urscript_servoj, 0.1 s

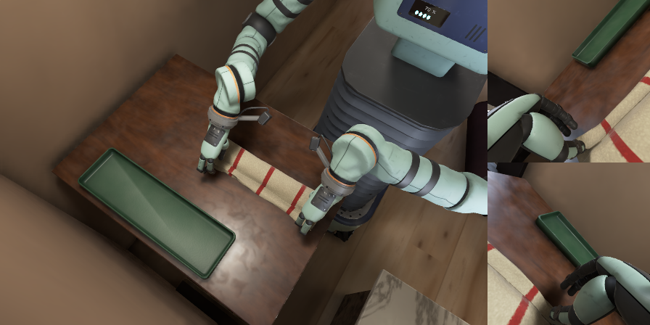R joints 22 31 -9 111 50 -98 53, 509 -264 37, 0 0 -100, 100 1 0, 27, tips 13 21 105, 19 60 107, 3 61 106. L joints 54 15 -55 94 47 -111 105, 500 -25 37, 0 0 -100, -100 -1 0, 17, tips 13 -26 104, 18 -55 106, 3 -55 106. Torso joints 229. Base. Camera 742 -34 703, -37 -24 -90, -58 82 2
servoj([0.3810, 0.5330, -0.1553, 1.9319, 0.8741, -1.7071, 0.9291]) # right
rq_move(169) # right
set_thumb([0.013, 0.021, 0.105]) # right
set_index([0.019, 0.060, 0.107]) # right
set_middle([0.003, 0.061, 0.106]) # right
servoj([0.9459, 0.2595, -0.9559, 1.6445, 0.8273, -1.9327, 1.8341]) # left
rq_move(201) # left
set_thumb([0.013, -0.026, 0.104]) # left
set_index([0.018, -0.055, 0.106]) # left
set_middle([0.003, -0.055, 0.106]) # left
set_torso([0.229])
set_base([0.000, 0.000, 0.0000])

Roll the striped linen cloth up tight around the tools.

servoj([0.3899, 0.5328, -0.1537, 1.9291, 0.8804, -1.7149, 0.9317]) # right
rq_move(75) # right
set_thumb([0.013, 0.003, 0.104]) # right
set_index([0.018, 0.075, 0.105]) # right
set_middle([0.003, 0.072, 0.105]) # right
servoj([0.9537, 0.2593, -0.9479, 1.6393, 0.8341, -1.9331, 1.8265]) # left
rq_move(115) # left
set_thumb([0.013, -0.010, 0.104]) # left
set_index([0.018, -0.067, 0.105]) # left
set_middle([0.003, -0.067, 0.105]) # left
